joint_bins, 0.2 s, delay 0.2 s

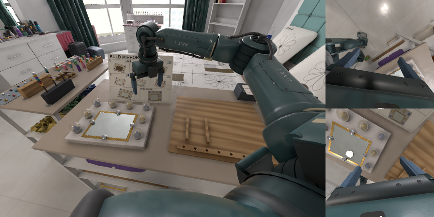R joints 99 37 -91 85 -88 88 41, 551 -183 1040, 15 4 -99, 13 -99 -2, 110. L joints 132 80 -108 128 110 -103 144, 311 322 1086, 1 0 -100, 100 7 1, 110. Torso joints 398. Base. Head -26 42. Camera 104 -37 1332, 67 -33 -67, -44 -90 0

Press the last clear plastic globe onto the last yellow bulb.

133 134 131 134 136 139 131 255 128 128 128 128 128 128 128 255 128 128 128 128 128 128
